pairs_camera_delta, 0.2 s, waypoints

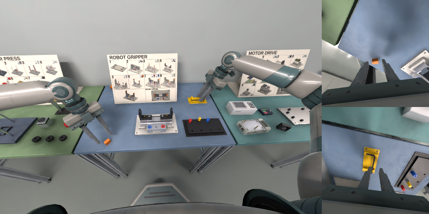R 253 -61 693, -33 65 69, 10 75 -66, 29. L -276 143 515, 23 80 56, 66 -55 51, 50. Base. Camera 525, 0 -67 -74

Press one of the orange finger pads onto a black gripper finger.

R: position x=+13 y=+25 z=-68 rotation rx=+5.5 ry=-9.3 rz=-18.2 grip=+2 | L: position x=+4 y=+13 z=+8 rotation rx=+0.3 ry=+0.6 rz=+0.4 | base forward=+0 left=+0 turn_left=+0.0
